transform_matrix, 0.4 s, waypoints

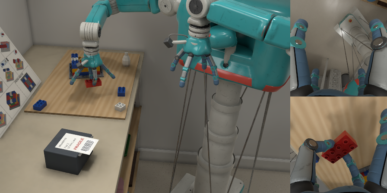R 296 -476 887, 0 0 -100, -56 -83 0, 25, tips 0 -19 122, 87 0 116, 0 19 122, -87 0 116. L 354 -7 1090, 0 0 -100, 0 -100 0, 126, tips 0 73 123, 73 0 123, 0 -73 123, -73 0 123. Base. Camera 1184 359 1541, -72 -47 -51, -56 83 4
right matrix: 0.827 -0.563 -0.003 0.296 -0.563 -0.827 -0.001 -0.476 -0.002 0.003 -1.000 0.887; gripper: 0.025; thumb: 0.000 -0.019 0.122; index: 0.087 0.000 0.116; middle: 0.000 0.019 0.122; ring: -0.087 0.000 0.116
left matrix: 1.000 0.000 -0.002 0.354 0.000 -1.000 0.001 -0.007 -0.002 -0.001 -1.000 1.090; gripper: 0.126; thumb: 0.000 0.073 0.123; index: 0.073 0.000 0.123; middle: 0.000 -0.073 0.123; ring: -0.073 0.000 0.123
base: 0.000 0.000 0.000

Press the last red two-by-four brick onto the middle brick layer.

right matrix: 0.791 -0.611 -0.005 0.232 -0.611 -0.791 0.002 -0.550 -0.005 0.001 -1.000 0.914; gripper: 0.010; thumb: 0.000 0.008 0.104; index: 0.078 0.000 0.121; middle: 0.000 -0.018 0.093; ring: -0.085 0.000 0.118
left matrix: 1.000 0.000 -0.001 0.355 0.000 -1.000 0.000 -0.007 -0.001 0.000 -1.000 1.089
